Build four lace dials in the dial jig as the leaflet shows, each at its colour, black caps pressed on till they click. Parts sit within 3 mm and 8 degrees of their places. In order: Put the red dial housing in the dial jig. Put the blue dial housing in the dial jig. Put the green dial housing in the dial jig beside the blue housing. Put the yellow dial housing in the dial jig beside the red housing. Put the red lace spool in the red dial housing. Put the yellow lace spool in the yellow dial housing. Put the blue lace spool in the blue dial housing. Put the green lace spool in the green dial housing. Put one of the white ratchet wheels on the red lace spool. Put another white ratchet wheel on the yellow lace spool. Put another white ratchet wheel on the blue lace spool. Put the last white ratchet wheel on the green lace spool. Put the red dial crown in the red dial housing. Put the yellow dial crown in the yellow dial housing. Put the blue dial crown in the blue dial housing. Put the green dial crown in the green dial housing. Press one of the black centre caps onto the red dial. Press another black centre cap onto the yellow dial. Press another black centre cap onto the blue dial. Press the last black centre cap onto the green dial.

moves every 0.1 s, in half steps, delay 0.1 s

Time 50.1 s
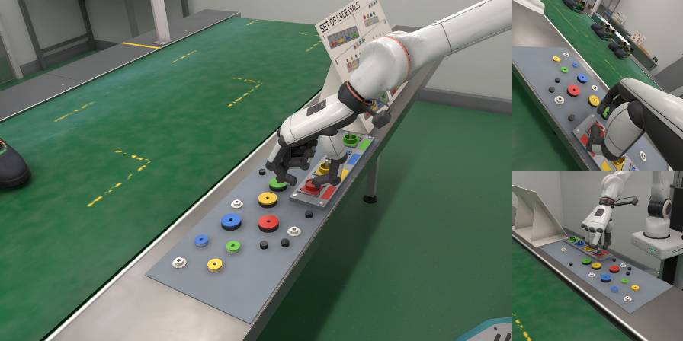C533 R515629427496600500401496517018t524538655i524593657m509562602r486558590l470556581e642525395

R435496431501516503500l500500502
R434496428501516503500r500500503l500500502
R434498427499518502500
R433498424499518502500
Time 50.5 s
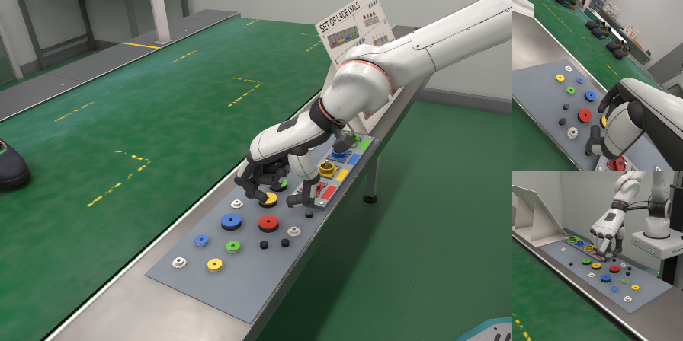C533 R501629412497600501404496529019t524538654i524595657m509562605r486558593l470555584e633527392

R434498428499516502500
R432498428499518502500
R434500428499518502500
R436508429501516503500
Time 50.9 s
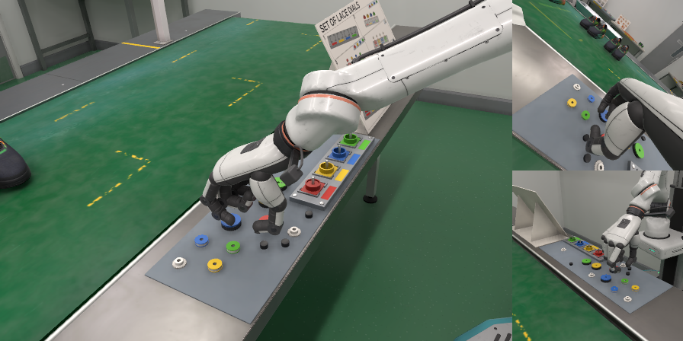C533 R484629393497600501410496543019t524538654i524595657m509562605r486558593l470555584e617534386

R442516436501514503500
R457524453499512502500
R479526476
R494518492499502502500
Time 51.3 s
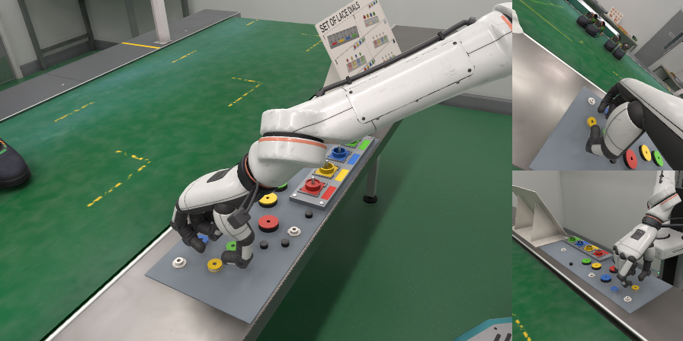C533 R474634383497600502414496551019t524538654i524595657m508562605r486558593l470555584e607542381

hold
hold
hold
hold
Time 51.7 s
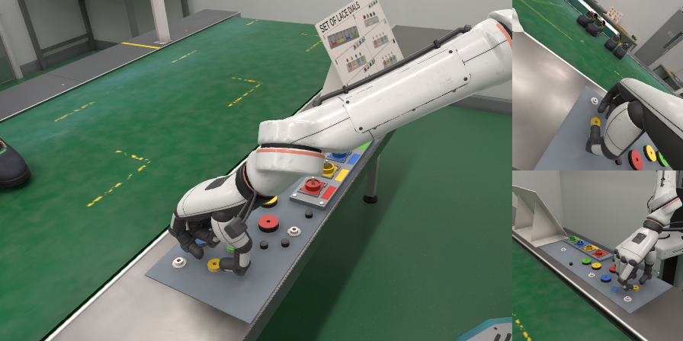C533 R474635383496600502414496551019t524538654i524595657m508562605r486558593l470555584e606542381

hold
hold
R504496501
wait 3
R502504501t500505500i500495500
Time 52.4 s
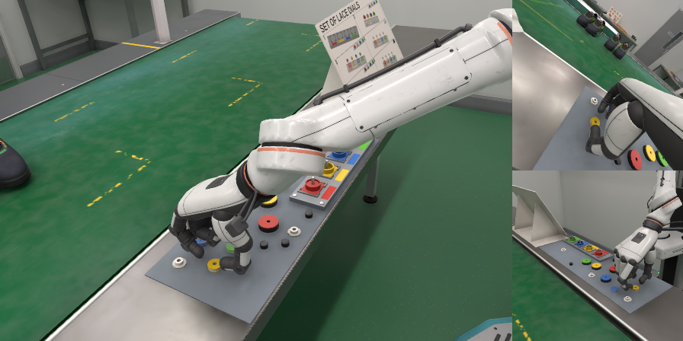C533 R474635383496600502414496551019t524538654i524595657m508562605r486558593l470555584e607542381

R502508501
R502508501i500495500
R502504501i501495500
Rt500501501i501495500
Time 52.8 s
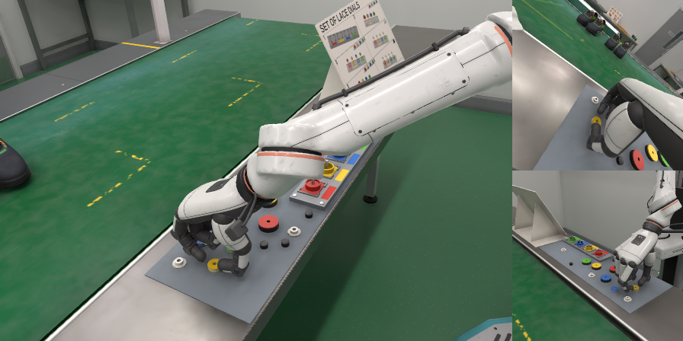C533 R474637383496600502414496551011t524543654i525590657m509562605r486558593l470555584e606542381

Rt500502501i501494500
Rt500503500i500494500
Rt500504500i500494500
Rt500500499i500494500
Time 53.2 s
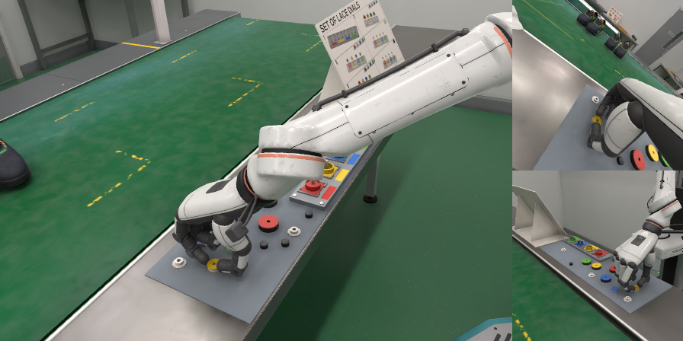C533 R474637383496600502414496551007t524545655i525584658m509562605r486558593l470555584e606542381

Rt500501499i500497498r500500499l500501499
Rm500500496r500500497l501501497
Rt501505499i501496498m500500495r500500496l501501496
R502496501r500500496
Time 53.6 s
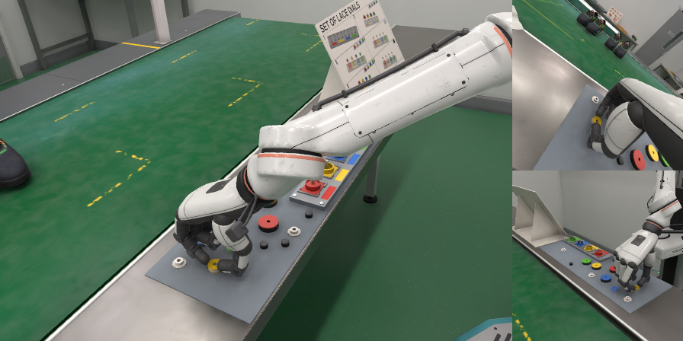C533 R474637383496600502414496551007t524544655i525583657m509562601r486558591l470556582e606542381

R502494501m500500496r499501496l500501497
R502490501
R504484501
R509466505
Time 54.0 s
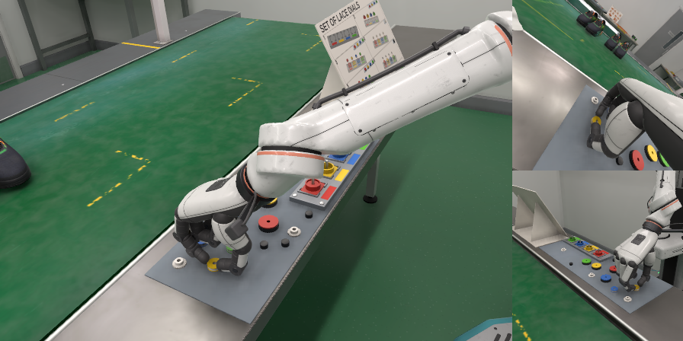C533 R474636383496600502414496551007t525544656i526583658m509562598r486558587l470557579e606542381

R516450514
R534446537
R553454561
R565470575
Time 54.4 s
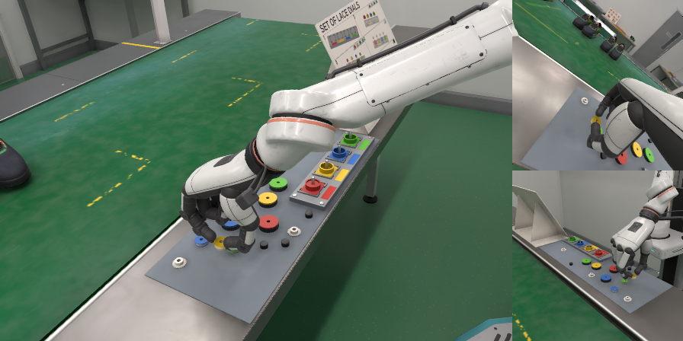C533 R481625391496600502414495551007t525544656i526583658m509562598r486558587l470557579e615536385

R570486579
R573494582
R573498582
R573498582
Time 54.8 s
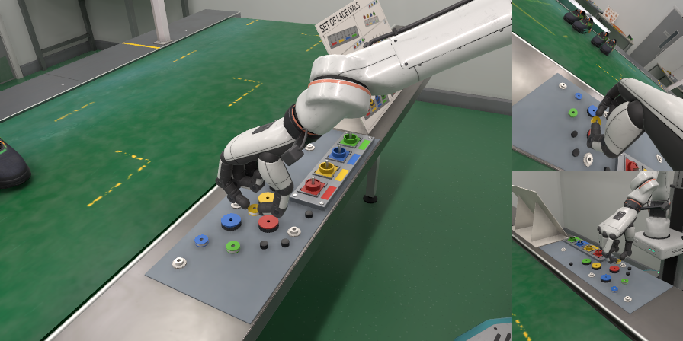C533 R496624409495600502414495551007t525544656i526583658m509562598r486558587l470557579e629529390

R572498580
R573498582
R571498582
R573498584
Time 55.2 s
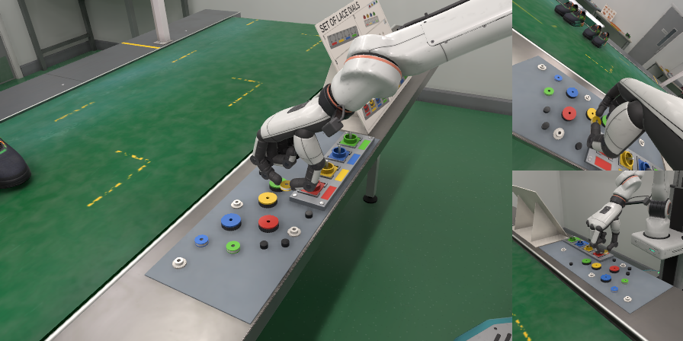C533 R511624427496600502414495551007t525544656i526583658m509562598r486558587l470557579e640525392

R573498582
R573500582
R569502577
R552506558
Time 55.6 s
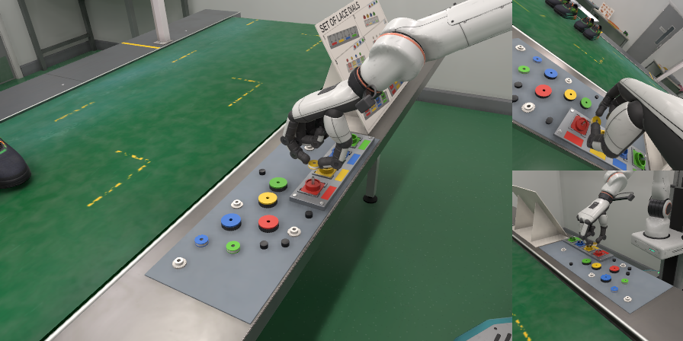C533 R526624444496600501414495551007t525544656i526583658m509562598r486558587l470557579e649524393

R534510537
R517508519
R504500506503502499500
hold
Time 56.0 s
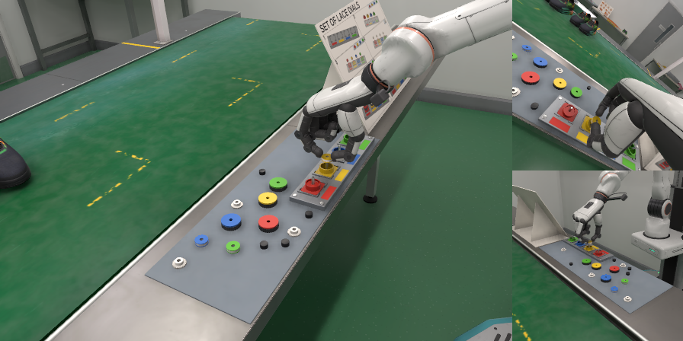C533 R530626449496600502414496551007t525544656i526583658m509562598r486558587l470557579e650523393

R501498498
hold
hold
R501498503
R502498505
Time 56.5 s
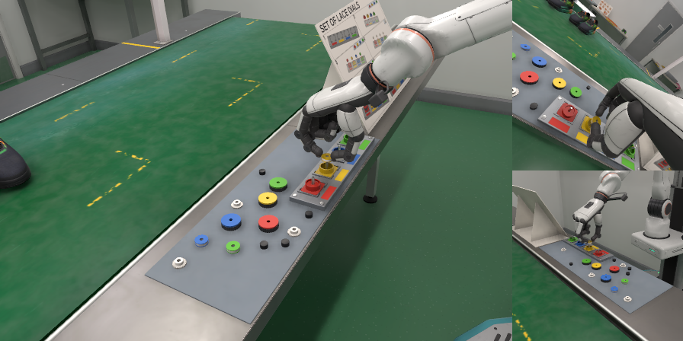C533 R530626449496600502414496552007t525544656i526583658m509562598r486558587l470557579e650524393

R503500503
R502502501
R502504501
R502506501t499504498i501496497m500500499r500500499l501500499
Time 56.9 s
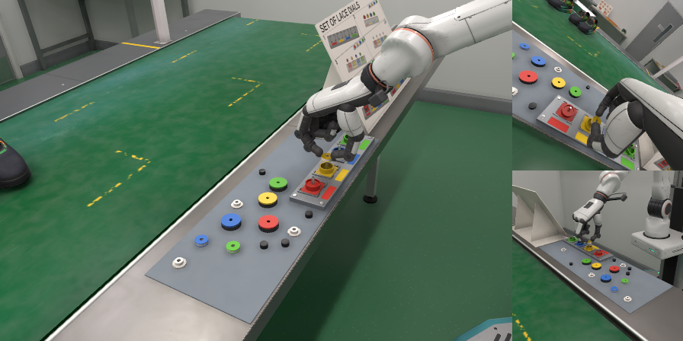C533 R530626450496600502414496552007t525544656i526583658m509562598r486558587l470557579e649524393

R502510501
R502514501
R503514499
R503514499
